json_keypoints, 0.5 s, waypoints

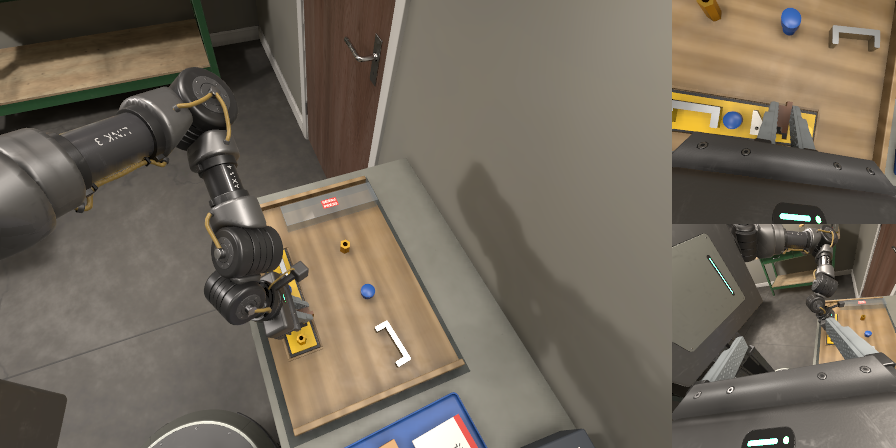R 373 -42 466, -51 79 -34, 85 52 -5, 110. L 395 331 68, 50 9 -86, 17 -99 0, 17. Camera 395 80 799, 11 52 -85, 99 -15 4
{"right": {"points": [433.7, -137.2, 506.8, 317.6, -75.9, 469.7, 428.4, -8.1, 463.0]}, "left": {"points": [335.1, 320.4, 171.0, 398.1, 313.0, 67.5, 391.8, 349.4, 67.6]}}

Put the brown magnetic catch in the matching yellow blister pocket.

{"right": {"points": [434.3, -137.5, 506.6, 318.2, -76.0, 469.5, 429.0, -8.3, 462.8]}, "left": {"points": [319.7, 307.8, 150.3, 381.2, 311.2, 46.8, 376.8, 331.2, 46.9]}}
